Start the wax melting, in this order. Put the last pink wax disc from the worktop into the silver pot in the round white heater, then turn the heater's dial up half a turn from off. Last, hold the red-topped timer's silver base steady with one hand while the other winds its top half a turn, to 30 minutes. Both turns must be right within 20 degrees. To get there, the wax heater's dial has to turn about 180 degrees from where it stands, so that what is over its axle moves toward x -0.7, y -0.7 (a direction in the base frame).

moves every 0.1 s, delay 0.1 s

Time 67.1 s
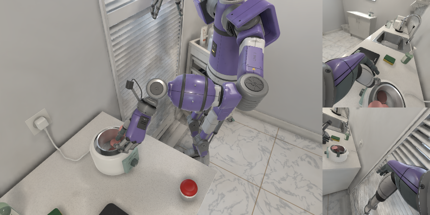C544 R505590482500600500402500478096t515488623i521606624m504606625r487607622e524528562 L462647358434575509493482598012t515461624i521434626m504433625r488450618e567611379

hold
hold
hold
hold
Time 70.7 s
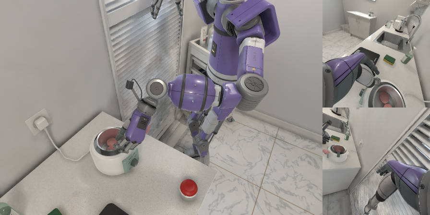C544 R505590482500600500402500478096t515488623i521606624m504606625r487607622e524528562 L462647358434575509493482598012t515461624i521434626m504433625r488450618e567611379

hold
hold
hold
hold
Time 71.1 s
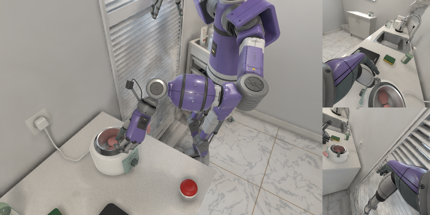C544 R505590482500600500402500478096t515488623i521606624m504606625r487607622e524528562 L462647358434575509493482598012t515461624i521434626m504433625r488450618e567611379

hold
hold
hold
hold
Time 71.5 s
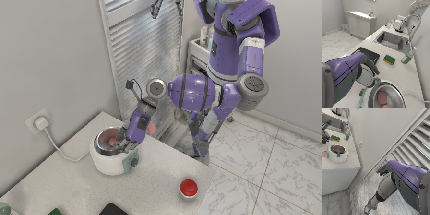C544 R505590482500600500402500478096t515488623i521606624m504606625r487607622e524528562 L462647358434575509493482598012t515461624i521434626m504433625r488450618e567611379

hold
hold
hold
hold
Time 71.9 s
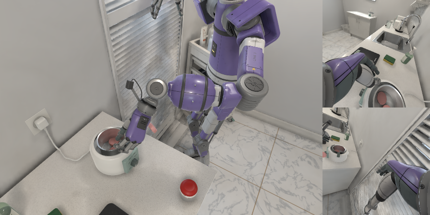C544 R505590482500600500402500478096t515488623i521606624m504606625r487607622e524528562 L462647358434575509493482598012t515461624i521434626m504433625r488450618e567611379

hold
hold
hold
hold
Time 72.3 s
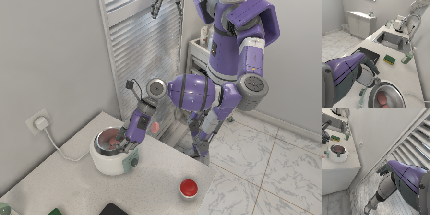C544 R505590482500600500402500478096t515488623i521606624m504606625r487607622e524528562 L462647358434575509493482598012t515461624i521434626m504433625r488450618e567611379

hold
hold
hold
hold
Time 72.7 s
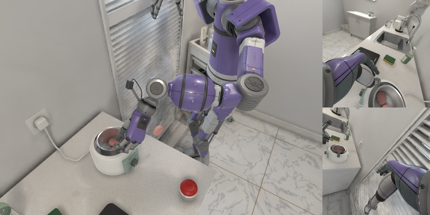C544 R505590482500600500402500478096t515488623i521606624m504606625r487607622e524528562 L462647358434575509493482598012t515461624i521434626m504433625r488450618e567611379

hold
Lt501502501i500501500m500498500r500496502
Lt516521500i500502500m500496500r500492503
Lt515529501
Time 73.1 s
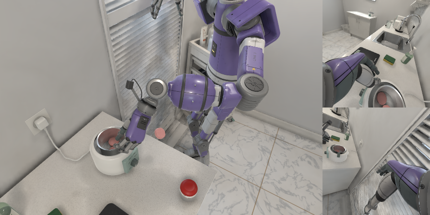C544 R505590482500600500402500478096t515488623i521606624m504606625r487607622e524528562 L462647358434575509493482598018t519466625i521435626m504431625r488447620e567611379

Lt513541499
Lt513532497
Lt514525495
Lt515519492
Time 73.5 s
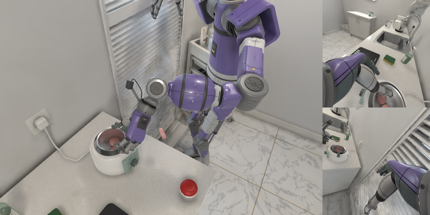C544 R505590482500600500402500478096t515488623i521606624m504606625r487607622e524528562 L462647358434575509493482598060t538508623i521436626m504429625r488443621e567611379

Lt517512492
Lt518506492
Lt519501492
Lt518499491
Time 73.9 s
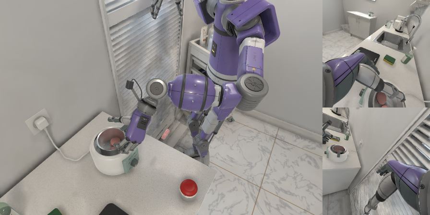C544 R505590482500600500402500478096t515488623i521606624m504606625r487607622e524528562 L462647358434575509493482598072t560519613i521436626m504429625r488443621e567611379

Lt518498491
Lt515497491
Lt513498492
Lt510498494
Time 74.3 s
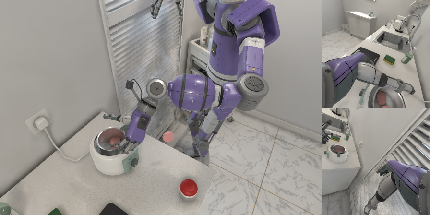C544 R505590482500600500402500478096t515488623i521606624m504606625r487607622e524528562 L462647358434575509493482598069t581516601i521436626m504429625r488443621e567611379

hold
hold
hold
hold
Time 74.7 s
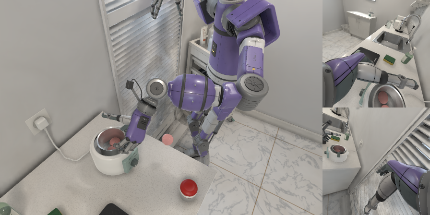C544 R505590482500600500402500478096t515488623i521606624m504606625r487607622e524528562 L462647358434575509493482598067t587514598i521436626m504429625r488443621e567611379

hold
hold
hold
hold
